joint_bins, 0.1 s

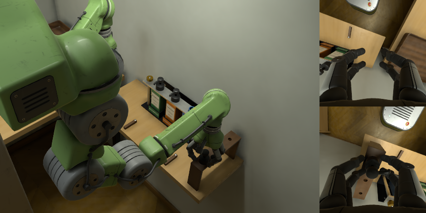R joints 5 -19 62 63 131 132 16, 469 -235 146, 0 0 -100, -34 94 0, 36, tips 19 -26 146, 18 26 146, -18 25 146, -18 -25 146. L joints 13 -19 66 71 105 164 21, 454 280 228, 0 0 -100, -31 95 0, 36, tips 19 26 146, 18 -25 147, -18 -25 147, -18 25 146. Torso joints 848. Base. Camera -161 -617 1089, 51 49 -71, 73 -69 5

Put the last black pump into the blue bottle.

128 128 128 128 128 127 128 76 128 128 128 128 128 128 128 128 128 128 128 128 128 128 128 128 128 128 128 72 128 128 128 128 128 128 128 128 128 128 128 128 128 128 128 128
